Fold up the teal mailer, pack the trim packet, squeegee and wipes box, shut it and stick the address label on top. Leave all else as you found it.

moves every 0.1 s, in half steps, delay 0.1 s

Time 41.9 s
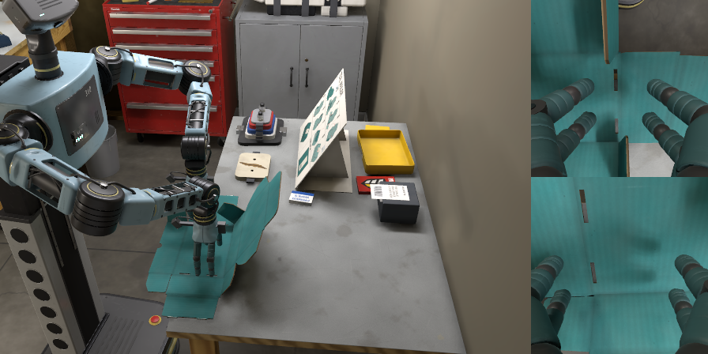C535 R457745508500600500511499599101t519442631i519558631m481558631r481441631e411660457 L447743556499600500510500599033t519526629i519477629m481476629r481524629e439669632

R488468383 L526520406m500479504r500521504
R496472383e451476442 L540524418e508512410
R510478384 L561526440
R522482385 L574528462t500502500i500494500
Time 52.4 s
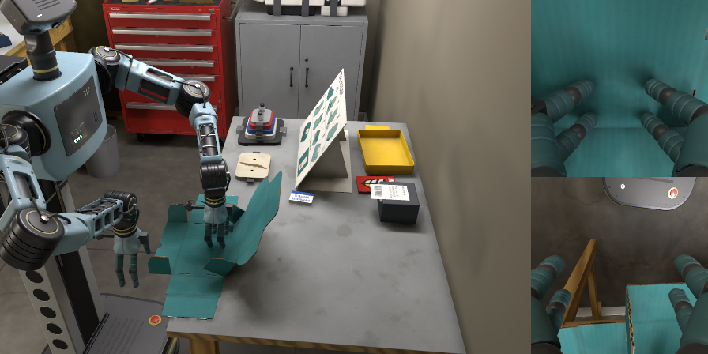C535 R407747503501600505509494599100t519442631i519558631m481559631r481441631e386660434 L461753537500600500510500599044t519530630i519470630m481470630r481530630e441675608

hold
R502500504
R504502505
hold
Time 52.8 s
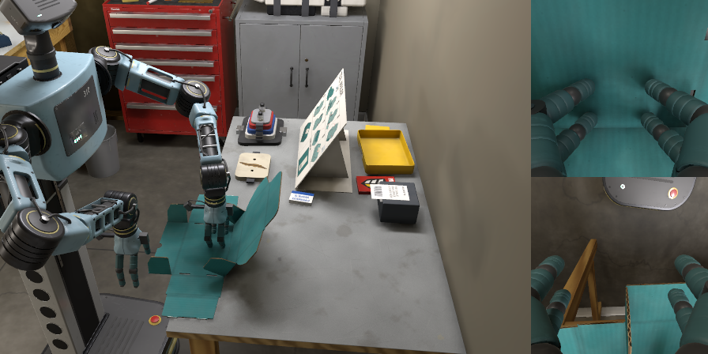C535 R408747503501600505509494599100t519442631i519558631m481558631r481441631e387660434 L461753537500600500510500599044t519530630i519470630m481470630r481530630e441675608

hold
hold
R496502522495500489500t500503500i500497500m500496500r500503500
R494504543491500479500t500512500i500488500m500488500r500512500
R494506560488500469500m500488500e555538547
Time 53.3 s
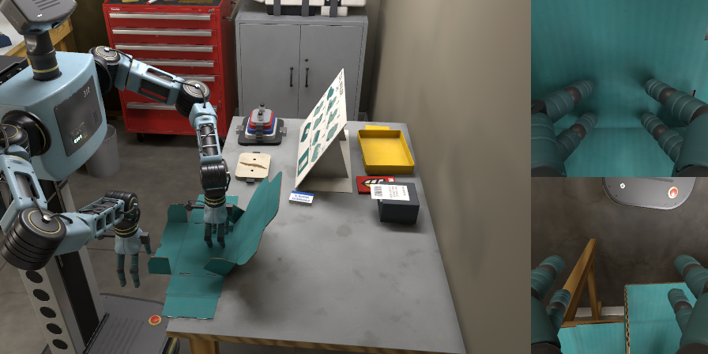C535 R408748504502600505509495599099t519443631i519558631m481557631r481442631e388661435 L461753537500600500510500599044t519530630i519470630m481470630r481530630e441675608

R497508565489502465500t500511500i500488500m500489500r500511500e559544558
R504512567493502463500t500504500i500496500m500495500r500504500e556550563
R510518564495502462500t500503500i500496500m500497500r500504500
R514522562497500463500t500503500i500495500m500495500r500505500
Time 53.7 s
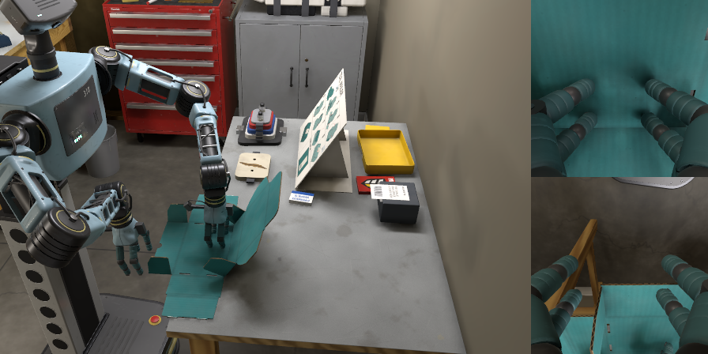C535 R408749513519598498509500600074t519455631i519546631m481545631r481454631e396667443 L461753537500600500510500599044t519531630i519470630m481470630r481530630e441675608

R519526558497500463500t500510499i500484499m500484499r500516499
R533530546497500453500t500503500i500494500m500494500r500505500
R548532530497500446500t500498500i500502500m500503500r500498500
R548518515497500456500i500507500
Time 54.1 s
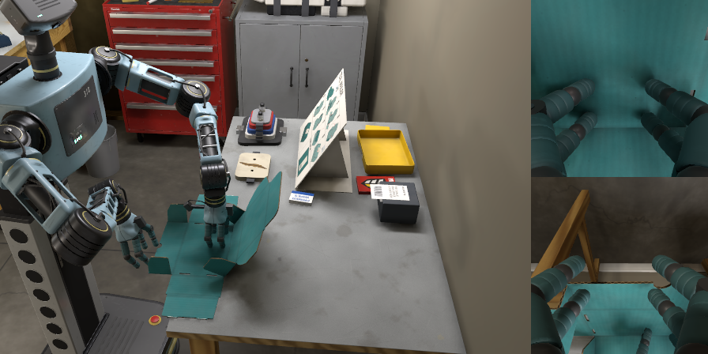C535 R411753522539592496509500600058t519462631i519536631m481535631r481463631e402677454 L461753537500600500510500599044t519531630i519470630m481470630r481530630e441675608

R538500505
R524482500
R516472499
R516464499500498503500e508472489
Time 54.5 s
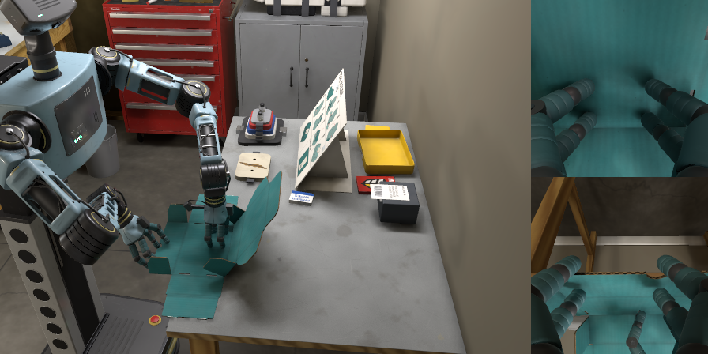C535 R418754524555583495509500600069t519457631i519542631m481542631r481457631e403680457 L461753537500600500510500599044t519531630i519470630m481470630r481530630e441675608

R518458498500500507500i500502500e511464485
R528454498501500516500e510454483
R536454499502500524500i500503500
R544458497502500531500t499499500i500504500
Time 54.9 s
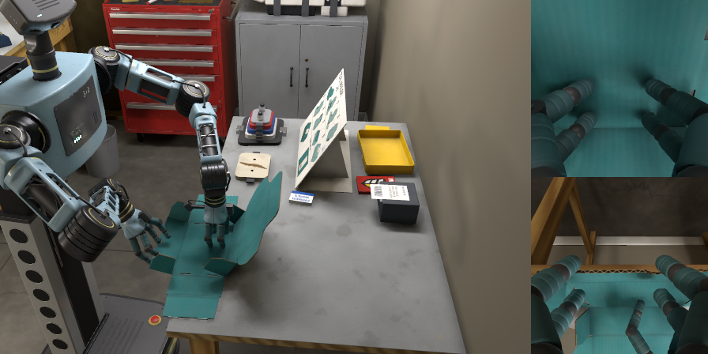C535 R420749523553585496508500600067t519457631i519540631m481543631r481457631e404676455 L461753537500600500510500599045t519531630i519470630m481469630r481531630e441675608

R551466498503500537500i500505500
R558478498504500545500i500506500
R560492499505500551500t498499500i500507500
R557512499506502554500i500509500
